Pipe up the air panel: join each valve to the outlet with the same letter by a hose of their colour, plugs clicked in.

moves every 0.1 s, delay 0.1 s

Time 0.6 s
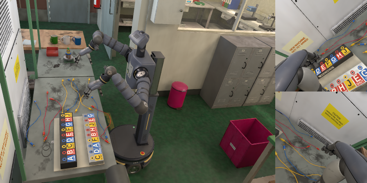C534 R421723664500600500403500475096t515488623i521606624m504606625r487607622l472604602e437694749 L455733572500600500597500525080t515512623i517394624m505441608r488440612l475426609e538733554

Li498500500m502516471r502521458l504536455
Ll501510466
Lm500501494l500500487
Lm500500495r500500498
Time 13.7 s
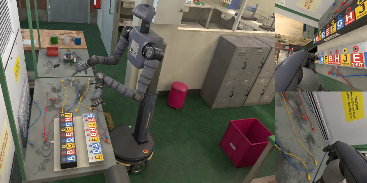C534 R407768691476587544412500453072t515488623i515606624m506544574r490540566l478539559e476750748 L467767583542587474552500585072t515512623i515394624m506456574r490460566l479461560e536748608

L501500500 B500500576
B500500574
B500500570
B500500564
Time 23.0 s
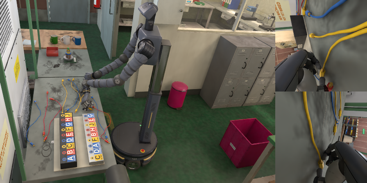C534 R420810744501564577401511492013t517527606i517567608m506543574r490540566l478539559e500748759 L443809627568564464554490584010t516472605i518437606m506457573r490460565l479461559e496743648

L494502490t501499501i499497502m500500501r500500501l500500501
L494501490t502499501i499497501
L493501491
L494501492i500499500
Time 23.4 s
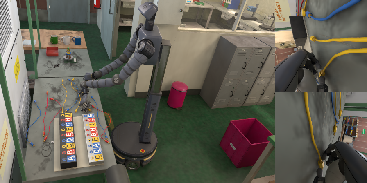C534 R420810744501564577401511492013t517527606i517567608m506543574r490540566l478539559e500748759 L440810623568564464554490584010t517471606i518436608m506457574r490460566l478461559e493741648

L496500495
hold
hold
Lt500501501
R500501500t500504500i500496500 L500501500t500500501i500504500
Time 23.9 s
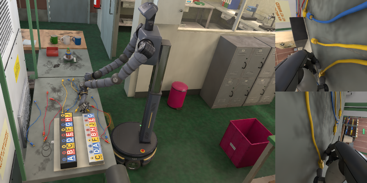C534 R420810744501564577401511492013t517527606i517567608m506543574r490540566l478539559e500748759 L439810621568564464554490584011t518471606i518435608m506457574r490460566l478461560e491740647

R500503500t500505500i500495500 L500503500t499500500
R500505500i501495500 L500504500t500499499i501505500
Ri501495500 L501505501i500505500
R502505500t500501500i501495500 L501505502500500500500
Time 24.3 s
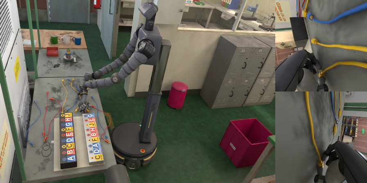C534 R420810744500564577401510492007t517532606i518564608m506543574r490540566l478539559e499748759 L439810620567564464554491584009t517471606i518438608m506457574r490460566l478461560e490739647

Rt500502500i501495500 L502505503495500503500i500505500
R502505500500500500500t500502500i501494500 L503504504490500506500i501505500
R504505500500500506500t500503500 L504504506488500508500i501505500
R506505500499500512500t500503500i501494500 L505503506489501508500i501505500
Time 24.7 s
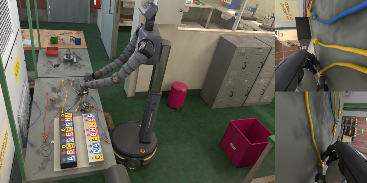C534 R419810743499564577401507493003t517534607i518561609m506543574r490540566l478539559e499748759 L439810621563564457554503584007t517470606i518441608m506457574r490460566l478461560e490739649

R507504501499500514500t501503498i501495497 L504500504493501505500t501496499i501505497
R507503501500500514500t502512493i503486491m500500497r500500498l501500498 L503497502t502487495i502512491m500500497r500500497l501500498
R505500501500500509500t504519487i505479485r500500497 L501497500t503479490i504519485
R502497501t504521486i505478484m500500497r500500497l501500497 L500498500t503483491i504516489m500500497r500500497l501500497
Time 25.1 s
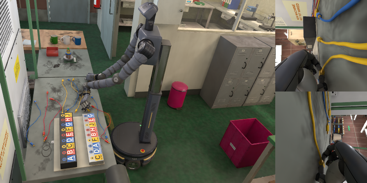C534 R421810744486564576401487493001t516536605i519559608m506543573r490540565l479539558e504750762 L440809622559564451554514583003t517467605i519443607m506457572r490460564l479461558e493741651

R500497501t504522486i505477484m500500497r500500497 Lt502484492i503516491m500500497r500500497
Rt502519488i504480487m500500497r500500497l501500498 Lt501489494i502512494m500500497r500500497l501500498
Rt501515491i503484490m500500497r500500497l500500498 Lt501488494m500500497r500500497l501500498
Rt501511493i503488493m500500497r500500497l500500498 Lt501489493m500500497r500500497l500500498
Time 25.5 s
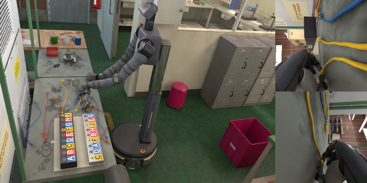C534 R421810744485564575401486493001t518535607i519559608m506543569r490540561l479539555e505750763 L440809622559564451554514583002t517467606i518443608m506457569r490460561l479461556e493741650

Rt501510494m500500497l500500498 Lt501490494i502511494m500500497l500500498
Ri499488493m500500497r500501497l500501498 Lt501488493i502512493m500500497r500499497l500500498
Lm500500497l500499498
Ri499489493m500501498l500501499 L500501500503499498500t501493496i501508496m500500499r500500499l500500499
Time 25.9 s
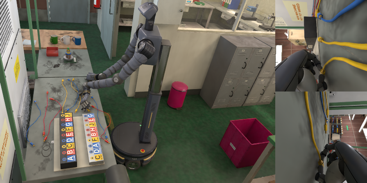C534 R421809744485564575401486493001t518534606i518558608m506543565r490541557l479540552e505750763 L440809622559564451554514583001t516465605i524443608m506457564r490459557l479460552e493741650

Rr499501499l500501499 L500503499508500494500t501500500i495503498m500500501r500501501l500500501
L500503499512500491500t501502501i495499500m500500502
L500502499513500491500t501504501i498498499r500500501
Rm500501499r500502499l500501499 L500502498510500493500t501505501i499496500
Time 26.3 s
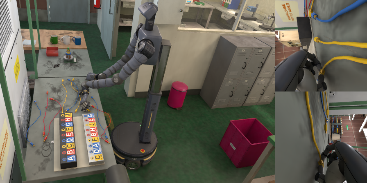C534 R421810744485564575401486493001t518535606i520558608m506544563r490541556l478541551e505750763 L440810622566565461554495584004t516468606i519442608m506457566r491460558l478460553e493741648

L500502498505500496500t501506501i498492500m500500502r500500502l500500501
Lt501504500m500500505r500500503l500500503
Lt501501499i499494500m500500506r500500503l500500503
Lt500499499m500500505l500500503
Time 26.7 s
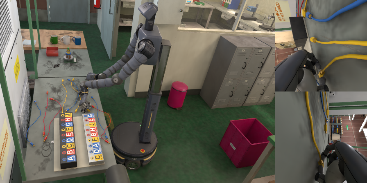C534 R421809744485564575401486493002t518535606i520558608m506545562r490543556l478542551e505750763 L440810622568564464554490583012t517473607i518435608m506457569r491460561l478460555e492740647

Lm500500503r500500502
Lt500499500m500500502r500500502l500500502
L500501500t500495500i500504500r499500504l501501502
L500503500
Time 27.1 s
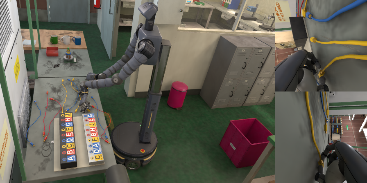C534 R421809744485564575401486493002t518535606i520558608m506545562r490543556l478542551e505750763 L440810622568564464554490583012t517472606i517434607m506457573r491460564l478460558e492740647

L500504500i500504500
L501505501i500504500
Lt500499500i500504500
Lt500498500i500504500
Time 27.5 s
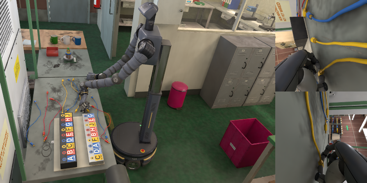C534 R422809744485564575401486493002t518535606i520558608m506545562r490543556l478542551e505750763 L440810622567564464554491584006t517467606i518436607m506457574r490460566l479461559e491740648

L502505502499500500500t500498500i500505500
L503505504494500504500t501497500i501505500
L504504505490500507500t500502500i500501500
L505504506488500508500t501495497i501507497m500500499r500499499
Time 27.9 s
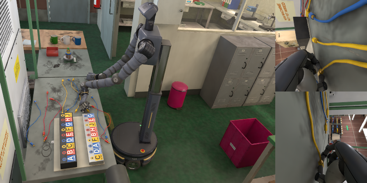C534 R421809744485564575401486493002t518535606i520558608m506545562r490543556l478542551e505750763 L439810622564565459554499584003t517466606i518438608m506457574r490460566l479461559e492740648

Rt502511494 L504502505489500507500t502486492i503515491m500500497r500500497l500499498
L503498503494500504500t504479487i505521485m500500497l501500497
L502495501i505521486m500500497r500500497l501500497
Lm500500497r500500497l501499497
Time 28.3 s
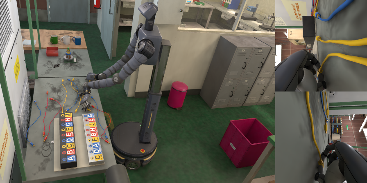C534 R421810744485564575401486493002t519535606i520558608m506545562r490543556l478542551e505750763 L440810623559564451554514583001t517464605i518439607m506457571r490460563l479461557e493741651

Lt503484490i504518489m500500497r500500497l501500498
Lt502488493i503514492m500500497r500500497l500500498
Lt501492495i502511494m500500497r500499497l500500498
R500493499499500500500 L498493499501501501500m500500497l500500498
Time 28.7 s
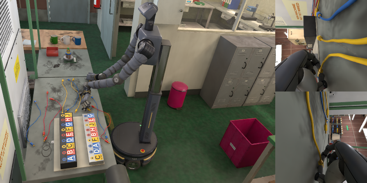C534 R421809744485564575401486493002t519535606i520558608m506545562r490543556l478542551e505750763 L441809623560564451554514583000t518463605i519440608m507457567r490460560l479461554e494742651

R500477497497500500500 L493477497503502504500t500491495m500500497r500499498l500499498
R500462494494500501500 L489463495504503506500
R499452490493500502500 L484455493505505507500m500499499r500499498
R498448488494500502500e498499506 L479452491506507507500t501488494i503512493l500499499
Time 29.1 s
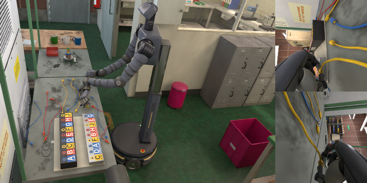C534 R421798742485569571401485493002t519535606i520558608m506545562r490543556l478542551e507751766 L437798622553570452556514582001t518464605i518440608m507457564r490459557l478460552e499744645

R497448485495500503500t503514493i501487492e494498501 L474453489506508506500t501486492i503514491m500498499r500499499
R496448484495500504500t502516491i501485490e493497496 L471455489506508505500t501487493i502513492r500498499l500499499
R496447484496500505500t503519489i503483489e491497493 L469455489506508506500t501490494i500511493
R496447485496500506500t501518489i503484490e489496492 L472457489506507506500t500491495i500510494
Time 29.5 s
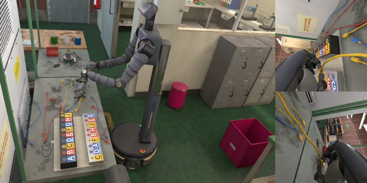C534 R420772734480574564402479495002t520535606i519558608m506545562r490543556l478542551e504750766 L423775616538580453565512575002t518464605i519440608m507455562r490457556l478458551e498742633

R496447486495500507500t501513493i502488493m500500499r500501499 L479468492504505504500
R493447488494500507500t500511494i501490494 L487480494503504502500
R486451489492499505500 L493490498
R479458492490499502500i502490494m500500501 L497496499500501501500
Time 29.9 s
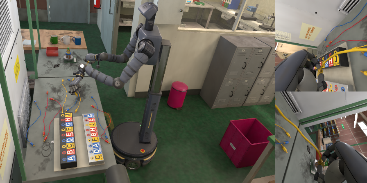C534 R416749728473578556405470497002t520534606i518558608m506545562r490544555l478542550e498747761 L416765613532583455569512571002t517464605i518440608m507455562r490457556l478458550e495739630

R473474496488500496500e474486487 L496494499500501501500e497497495
R469489496487500491500e468480492 L491486496502502502500
R468496485487501489500e461473494 L481472492505505503500
R471498472488502489500t501514492i503488493r500499501e459467491 L473461490506507504500
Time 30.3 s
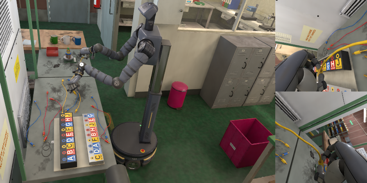C534 R405742724481588543402479501002t520534606i518558608m506545563r490544555l478542550e489742757 L413761611529585456571512570002t517464605i518440608m507455562r490457556l478458550e493737628

R478499464492502493500t501516490i503485491e467469487 L472458489506507505500
R486499466495502497500t501518489i501483489e477476487 L476464490506506504500
R495500479497501499500t502520487i499481486e489487492 L485475493504505503500
Rt503522485i503479484 L492485497502503502500
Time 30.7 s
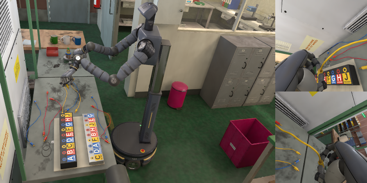C534 R398742709492594534401489506002t519535606i520558608m506545563r490543556l478542551e475729751 L401745607519590461577511563002t517464605i518440608m507455562r490457556l478458550e486730625

Rt503521486i504480485 L497493500
Rt502517489i503483489m500500499r499501499
Rt501513492i503487492m500500498r499501498l500501499
Rt500511494i502489494m500500499r500501499l500500499
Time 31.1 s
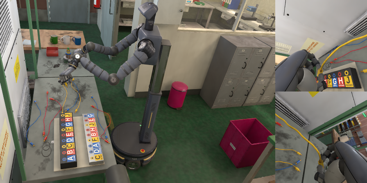C534 R398742709492594533401489506002t519535607i518558608m506545562r490543555l478542550e474728750 L400742606517591462578511562002t517464605i518440608m507455562r490457556l478458550e485728624

hold
Rm500500501r500500501l501499501
hold
B500500504
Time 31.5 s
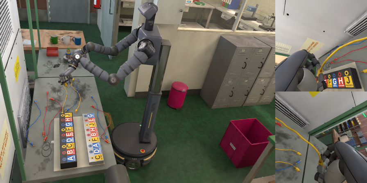C534 R398742709492594533401489506002t519535607i518558608m506545562r490544555l478542550e474728750 L400742606517591462578511562002t517464605i518440608m507455562r490457556l478458550e485728624

B500500511
B500500520
R501499498 L501500498 B500500528
B500500536
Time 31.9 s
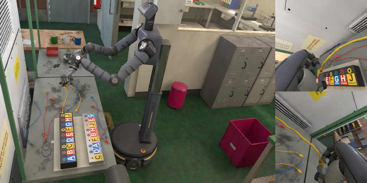C534 R398743703490594533401489502002t519535607i518558608m506545562r490544556l478542551e473728748 L404742600519591462575511565002t517464605i518440608m507455562r490457556l478458550e488728622

R501499498 B500500543
R500500499 L501499499 B500500549
R500500499 B500500555
R500499499500499500500 B500500561
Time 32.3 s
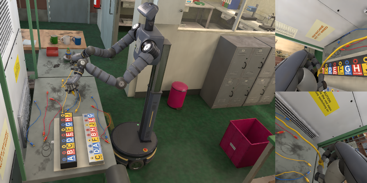C534 R401743681486594531401489488002t519535607i518558608m506545562r490544556l478542551e469728737 L421742580524591465565511575002t517464605i518440608m507455562r490457556l478458550e499728614

R501499499 L501500499 B500500567
B500500571
B500500574
B500500577
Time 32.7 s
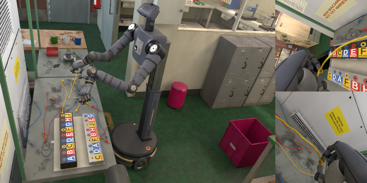C534 R410742649480594527406489467002t519535607i518558608m506545562r490544556l478542551e465728719 L451742555531591471548511587002t517464605i518440608m507455562r490457556l478458550e520728605

B500500580
B500500581
B500500582
B500500582
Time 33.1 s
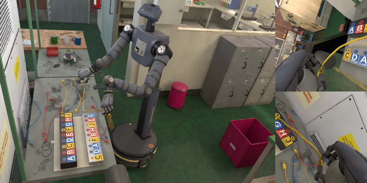C534 R429742616474594522417489445002t519535607i518558608m506545562r490544556l478542551e465728697 L491742534537591480526511596002t517464605i518440608m507455562r490457556l478458550e546728599

B500500581
L501499501 B500500579
B500500577
B500500574
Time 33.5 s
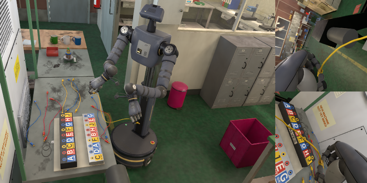C534 R459742585469594514435489425002t519535607i518558608m506545562r490544556l478542551e473728671 L542742524541591490499511599002t517464605i518440608m507455562r490457556l478458550e579728602

B500500569
L499500501 B500500564
B500500559
B500500554
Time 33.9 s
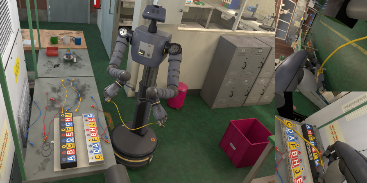C534 R483742570467594508450489414002t519535607i518558608m506545562r490544556l478542551e480728659 L575742525542591498481511598002t517464605i518440608m507455562r490457556l478458550e596728607

B500500547
R499500501 L499499500 B500500539
Rt499511493 B500500532
L498499500 B500500525
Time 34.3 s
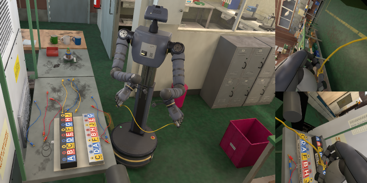C534 R504742561466594503463489408002t519535607i518558608m506545562r490544556l478542551e489728647 L602742530542591504467511594002t517464605i518440608m507455562r490457556l478458550e612728616

B500500517
R498500501 L498500500 B500500509
B503500502
B511500499
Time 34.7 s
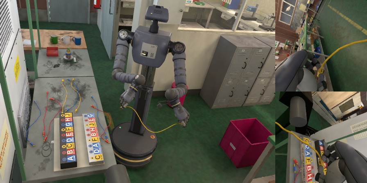C534 R508742560466594501466489407002t517535606i518558608m506545562r490544556l478542551e491728644 L607742531541591505464511592002t517464605i518440608m507455562r490457556l478458550e615728617

B523500499
B535500500
B545500500
L499503495 B552500500
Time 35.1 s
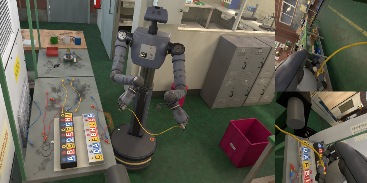C534 R505742549466594501466489407002t517535606i518558608m506545562r490544556l478542551e489728636 L604742521541591505464512592002t517464605i518440608m507455562r490457556l478458550e613728609

B557500500
R499499500500501500500 B559500500
R500499501 B559500500
B555500500
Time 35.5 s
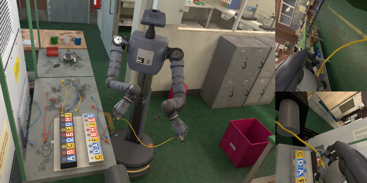C534 R499742524466594502465489407002t517535606i518558608m506545562r490544556l478542551e483728612 L598742495542591505464511593002t517464605i518440608m507455562r490457556l478458550e607728585

B549500500
B541500500
B532500500
B520500500
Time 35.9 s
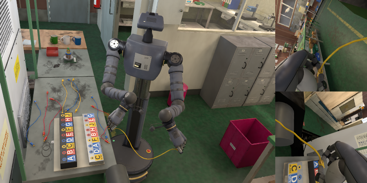C534 R493743502466594502465490407002t517535606i518558608m506545562r490544556l478542551e477728588 L592743473542591506464511593002t517464605i518440608m507455562r490457556l478458550e600728560

B508500499
B501500489
B499500471
R498499502t502512493i503488492 L498498502 B499500455
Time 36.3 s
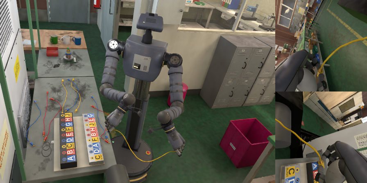C534 R490742502466594503463489408002t517535606i518558608m506545562r490544556l478542551e475728586 L588742471541591505466511593002t517464605i518440608m507455562r490457556l478458550e599728558

Rt501511494i502489493 L495500499 B500500448
R495502499 B501500450
Rt501510495 B500500462
B500500482
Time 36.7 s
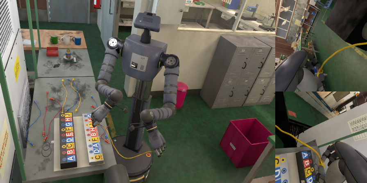C534 R465743512467594508449489415002t517534606i518558608m506545562r490544556l478542551e465728598 L557742465542591498481511598002t517464605i518440608m507455562r490457556l478458550e582728549

R506497501t502511494 L506499502
hold
R502500498
Rt502511495
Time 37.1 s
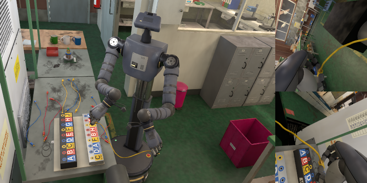C534 R467742512467594508448489415002t517534606i518558608m506545562r490544556l478542551e465728599 L558742466542591497482511598002t517464605i518440608m507455562r490457556l478458550e582728549

hold
hold
hold
hold
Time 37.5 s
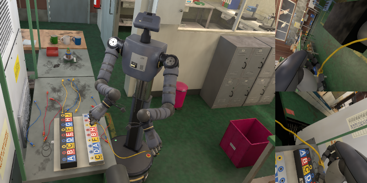C534 R466742512467594508448489415002t518534606i518558608m506545562r490544556l478542551e465728598 L558742466542591497482511598002t517464605i518440608m507455562r490457556l478458550e582728549

hold
hold
hold
R500504501e500504500 L500504501e500504500
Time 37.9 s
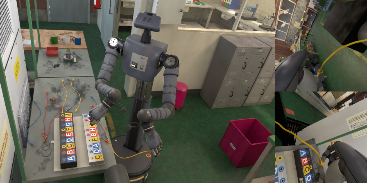C534 R466742512467594508448489415002t518534606i518558608m506545562r490544556l478542551e465728598 L558742466542591498482511598002t517464605i518440608m507455562r490457556l478458550e582728549

R500511501e500511500 L500511501e500511500
R500518500e500518500 L500518500e500518500
R500523499e500522501 L500523499e500522501
R500526499e501523501 L500526499e500523502
